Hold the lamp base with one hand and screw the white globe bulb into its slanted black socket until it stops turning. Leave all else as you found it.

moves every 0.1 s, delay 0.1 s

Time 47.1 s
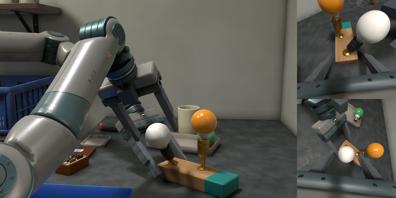C510 R502557447539581544592469475085e446550354 L513587460554568451433500425100e417511546

R478463476512500490500e492520474 L488482508
R480467477513500489500e486530483 L483474512
R484474482511500491500e483532496 L479466516
R489483488507500494500e485526505 L477460518
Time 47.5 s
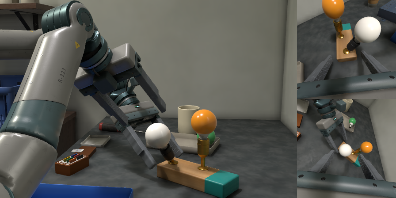C510 R495545439548569554588462471085e444556346 L509580464555568451434500425100e413508550

R494491494e491515506 L477457519
R497496497501500498500 L478459517
L483467512
L489477508
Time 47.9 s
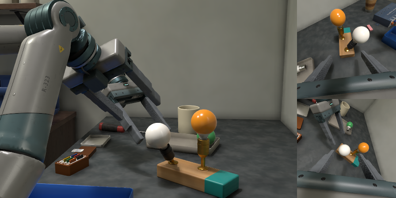C510 R493542437551565557586459469085e440563347 L502566470555568451434500425100e402503556

L494488503
hold
hold
R499499499
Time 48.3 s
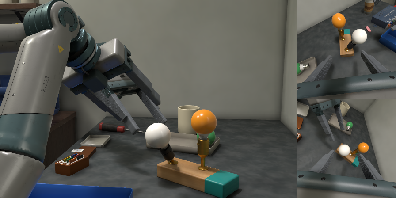C510 R493542437551564557586459469085e440563347 L500562472555568451434500425100e398501558

hold
hold
hold
hold
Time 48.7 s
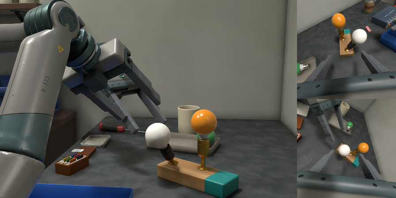C510 R493542437551564557586459469085e440563347 L500562472555568451434500425100e398501558

L499499498
hold
hold
hold
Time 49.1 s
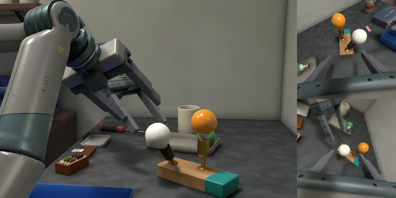C510 R493542437551564557586459469085e440563347 L500562472555568451434500425100e398501558

hold
hold
hold
hold
